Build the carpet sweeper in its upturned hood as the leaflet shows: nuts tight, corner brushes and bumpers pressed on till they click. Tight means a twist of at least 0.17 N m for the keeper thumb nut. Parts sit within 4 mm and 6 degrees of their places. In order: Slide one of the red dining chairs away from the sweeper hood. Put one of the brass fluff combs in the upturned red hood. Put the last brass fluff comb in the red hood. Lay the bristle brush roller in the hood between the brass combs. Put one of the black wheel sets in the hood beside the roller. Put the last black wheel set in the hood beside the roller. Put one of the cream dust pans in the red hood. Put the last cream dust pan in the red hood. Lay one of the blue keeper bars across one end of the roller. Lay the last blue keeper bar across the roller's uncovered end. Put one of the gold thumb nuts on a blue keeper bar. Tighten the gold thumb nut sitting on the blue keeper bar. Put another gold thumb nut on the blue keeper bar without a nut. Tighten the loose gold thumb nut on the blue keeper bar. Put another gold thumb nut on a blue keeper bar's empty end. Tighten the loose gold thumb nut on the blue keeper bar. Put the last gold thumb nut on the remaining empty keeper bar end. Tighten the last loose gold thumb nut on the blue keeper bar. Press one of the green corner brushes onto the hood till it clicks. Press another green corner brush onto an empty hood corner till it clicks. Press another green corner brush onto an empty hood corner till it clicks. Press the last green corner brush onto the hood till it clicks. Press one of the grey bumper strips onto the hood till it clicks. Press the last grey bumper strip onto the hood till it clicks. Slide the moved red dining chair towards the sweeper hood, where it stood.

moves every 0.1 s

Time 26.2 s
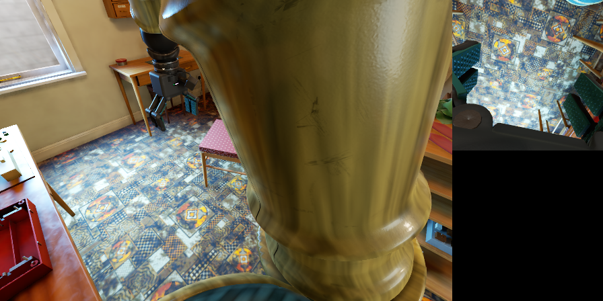C541 R460577373500600500434500425110e489458274 E454540

B500500443
B500500437
R501499500 B500500432
B500500428
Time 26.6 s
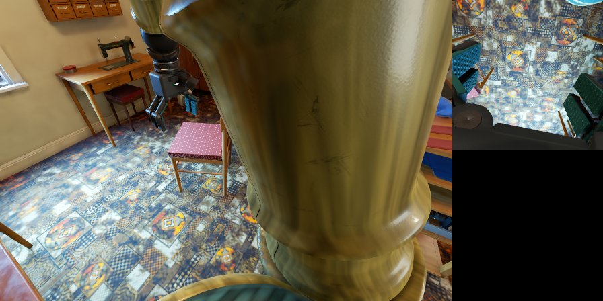C541 R461577373500600500434500425110e489458274 E454540

B500500424
B500500421
B500500420
B500500419
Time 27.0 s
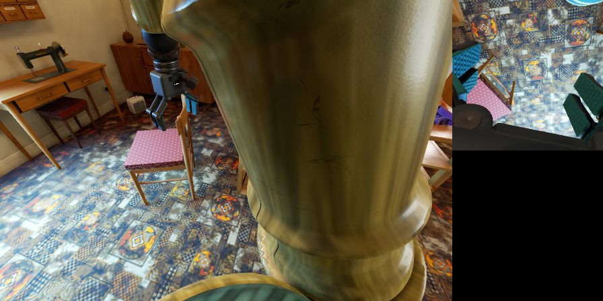C541 R461577373500600500434500425110e489458274 E454540

B500500418
B500500418
B500500420
B500500422
